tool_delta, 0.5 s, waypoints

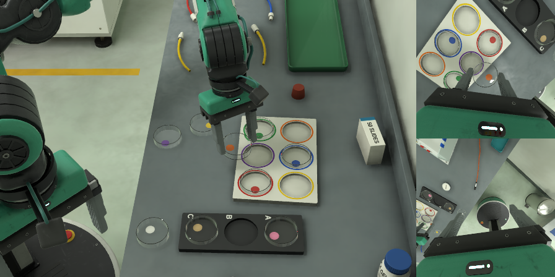R -212 560 375, 0 100 0, -75 0 -66, 110. L 10 806 781, 9 98 -19, -90 0 -44, 59. Camera 1685, -4 71 70, 100 6 0

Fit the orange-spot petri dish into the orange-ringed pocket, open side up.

R500500500500500500500 L495387500501496499496
